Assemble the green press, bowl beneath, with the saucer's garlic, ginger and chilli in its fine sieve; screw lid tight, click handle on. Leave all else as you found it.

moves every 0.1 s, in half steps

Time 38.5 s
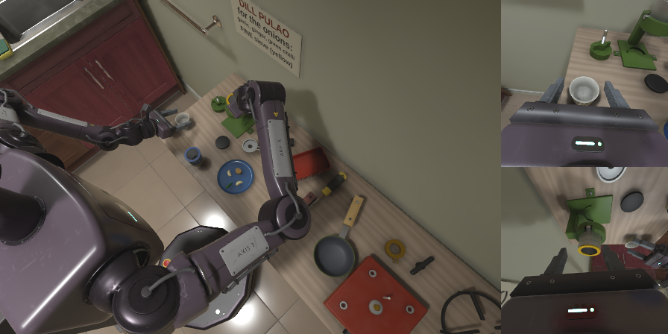C566 R473694392478581554421518441067e503650282 L408729407563550559569499428078e308643366

R569490414509484472500 L502516498502500502475
R569492414507482470500
R569492414507482470500 L498500498500500500500
R571492414505484471500e532478411
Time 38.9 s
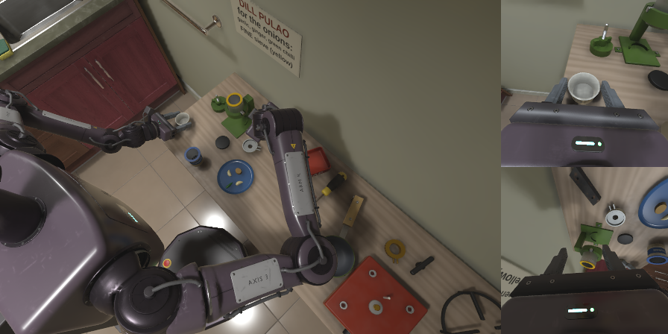C566 R489693373489582557436538433067e512649262 L408731407563550560569500427058e309644366

R571492414503484471500
R571492414502482469500
R571492412500482469500
R571492412498482470500 L500498498500500500495
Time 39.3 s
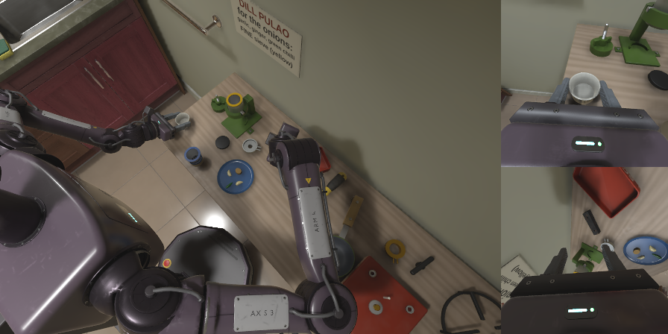C566 R505691353501582558456552427067e517643241 L408731406563550560569500427056e309644366

R568492416497484472500
R563494421497484474500
R551494436496488478500
R534494455497492484500
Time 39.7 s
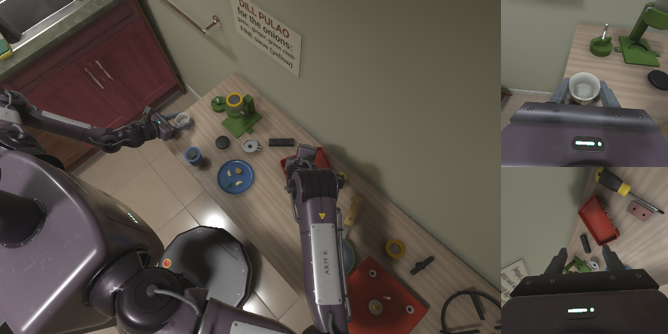C566 R518690337511582556476557422067e516636223 L408731406563550560569500427056e309644366

R520498474498496490500
R508498490499498496500
hold
hold
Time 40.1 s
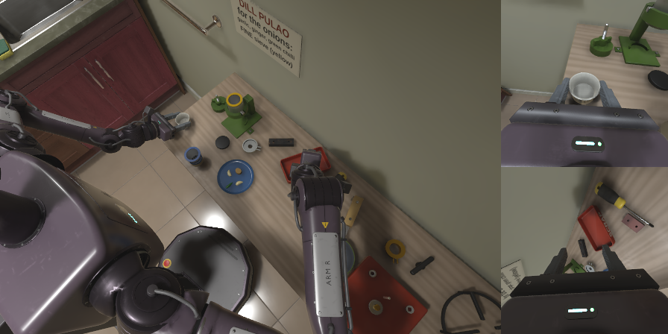C566 R521689333513582556481557420067e515634220 L408731406563550560569500427056e309644366

hold
hold
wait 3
R498500498 L496500501
hold
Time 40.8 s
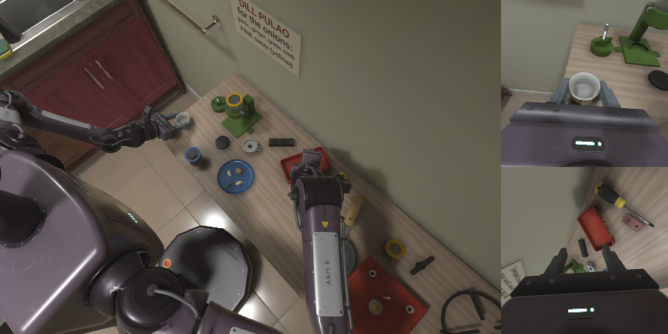C566 R521689334513582556480557421067e515634220 L408731407563550560569500427056e309644366

hold
hold
L503476495500502500500
L511454494500506500500
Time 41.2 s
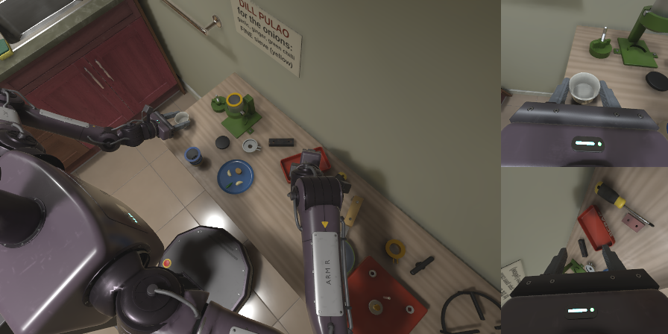C566 R521689334513582556480557420067e515634220 L408728406563550559568500427056e308643366

L544450484500508500500
L576458470500510500500
L593470464500510500500
L599480463500512500500
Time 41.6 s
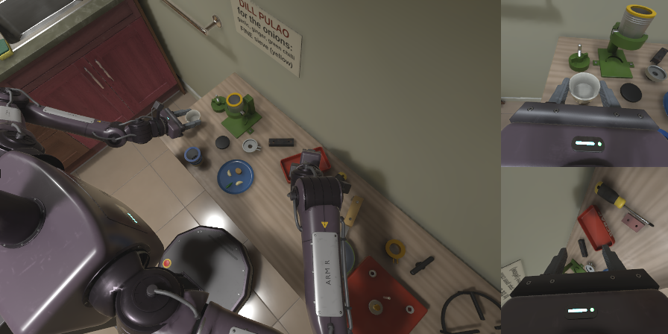C566 R521689334513582556480557421067e515634220 L425720400567550554562500422056e311645368

L601486461500512498500
L597494464500510498500
L587512474500510500500
L575528488500510500500
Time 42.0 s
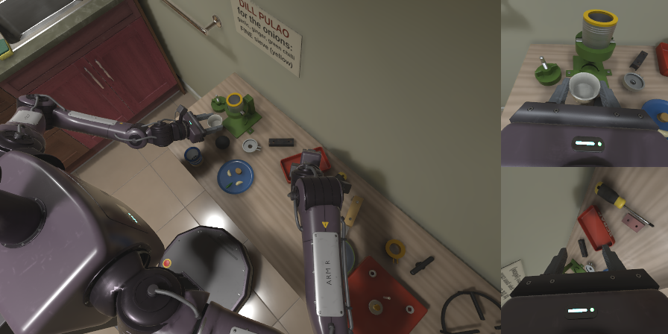C566 R521689333513582556480557421067e515634220 L446721394572550548556500417056e322656370

L565526510500506500500
L558518530
L556512536
L551510533
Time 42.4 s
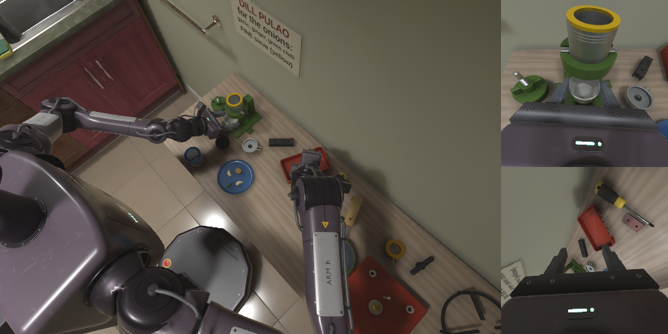C566 R521690334513582556480557421067e515634220 L460726400573550547554500416056e335664371

L537510526
L523508516
L509510506
L502510502
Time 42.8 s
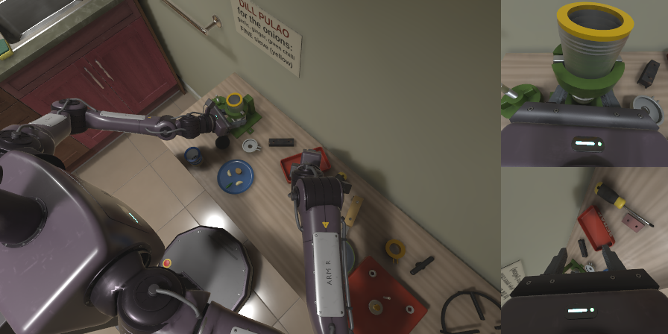C566 R521690333513582556480557421067e515634220 L465728404572550547554500416056e341666371

L498508500
hold
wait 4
L496500501
hold
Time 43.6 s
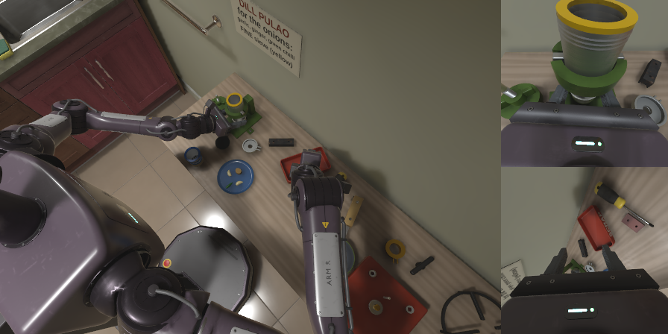C566 R521690333513582556480557421067e515634220 L465729404573550547554500416056e342667371

hold
L498500498500500500514
hold
hold
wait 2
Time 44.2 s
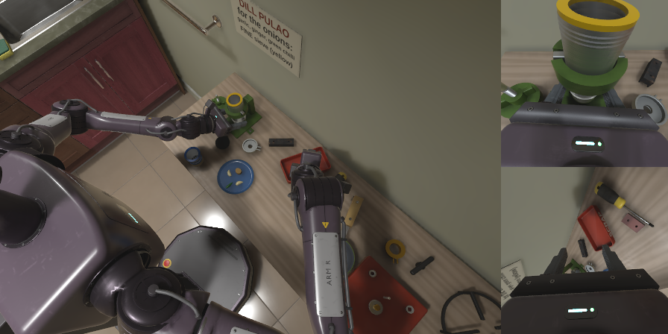C566 R521690333513582556480557421067e515634220 L465729404573550547554500416070e341667371

hold
L496496499
L482494489
L463490474
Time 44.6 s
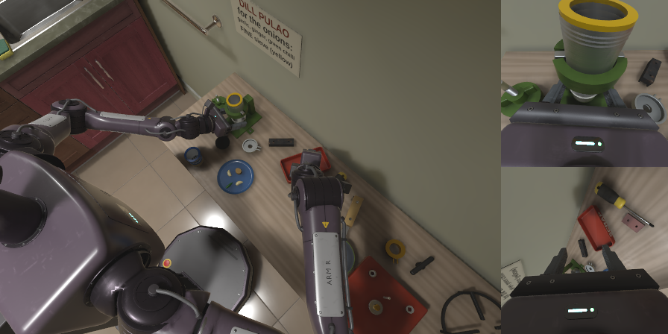C566 R521690334513582556480557421067e515634220 L463729403573550547554500416070e340666371

L447486453498502502500
L443482435497502505460
L468484416494502509460
L501488404491502516460
